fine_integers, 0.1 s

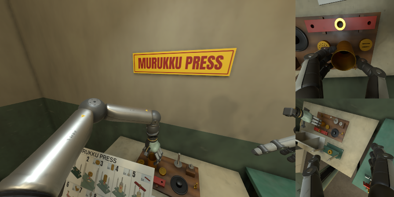R 515 -254 1145, 15 38 -91, 42 -86 -29, 126, tips 0 -75 145, 23 74 147, 0 74 147, -23 74 147. L 593 190 849, 0 0 -100, 13 99 0, 52, tips 0 33 144, 23 -29 146, 0 -37 146, -23 -29 146. Base. Head 22 19. Camera 142 35 1416, 88 36 -32, 38 -93 0
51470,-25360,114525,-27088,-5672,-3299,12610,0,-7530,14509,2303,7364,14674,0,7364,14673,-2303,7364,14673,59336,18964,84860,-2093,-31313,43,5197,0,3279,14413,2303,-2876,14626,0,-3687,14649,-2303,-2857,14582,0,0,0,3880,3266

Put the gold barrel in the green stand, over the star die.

51479,-25372,114516,-27092,-5677,-3312,12610,0,-7528,14510,2303,7360,14675,0,7360,14675,-2303,7360,14675,59267,18844,85476,-2095,-31314,38,3745,0,324,13435,2303,-1448,14308,0,-1523,14246,-2303,-1526,14278,3,3,1,3880,3266
